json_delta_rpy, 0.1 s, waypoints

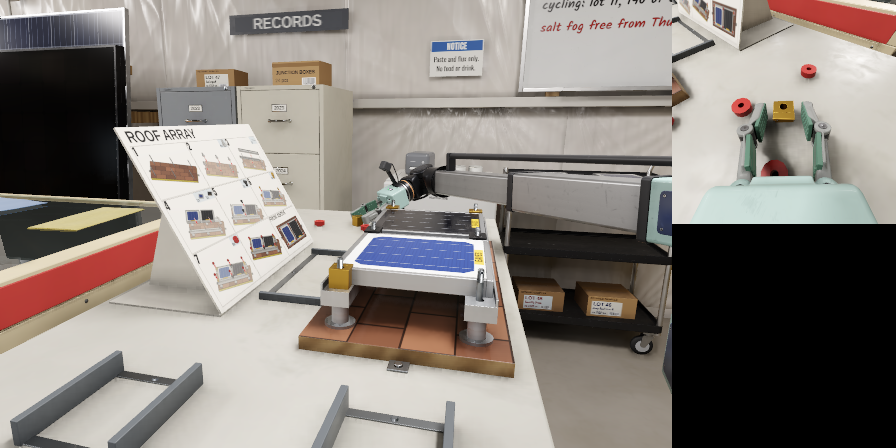R 591 822 903, -75 54 -38, 58 81 0, 44. Base. Camera -542 378 1157, 89 41 -22, 42 -91 0

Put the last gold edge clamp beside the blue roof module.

{"arm": {"position": {"x": -1.6, "y": 1.2, "z": 29.0}, "rotation": {"roll": -3.0, "pitch": -4.0, "yaw": 0.1}}}
